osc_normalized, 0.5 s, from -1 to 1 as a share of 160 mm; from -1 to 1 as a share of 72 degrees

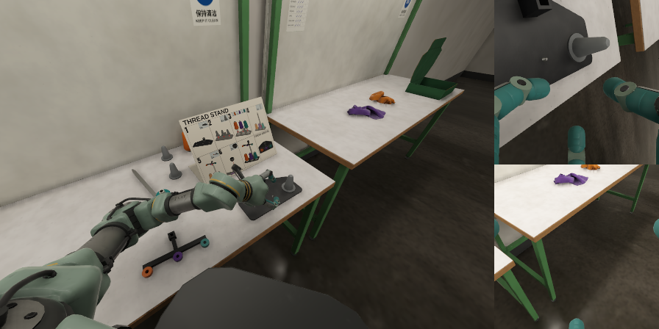R 459 -471 357, 94 -3 -34, -20 -86 -47, 142, tips 0 -82 147, 71 41 147, -71 41 147. L 524 55 121, 68 -40 -61, 61 -16 78, 56, tips 0 36 147, 31 -18 146, -31 -18 146. Base. Head 15 40. Camera 103 22 590, 74 20 -65, 26 -97 0

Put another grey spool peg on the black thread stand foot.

[0.001, 0.010, 0.003, 0.000, 0.000, 0.000, -1.00, 0.000, 0.000, 0.000, 0.000, 0.000, 0.000, 0.000, 0.000, 0.000, 0.003, 0.006, -0.002, 0.000, 0.000, 0.000, 0.22, 0.000, 0.000, 0.000, 0.000, 0.000, 0.000, 0.000, 0.000, 0.000, -0.144, 0.512, -0.120, 0.000, 0.000]
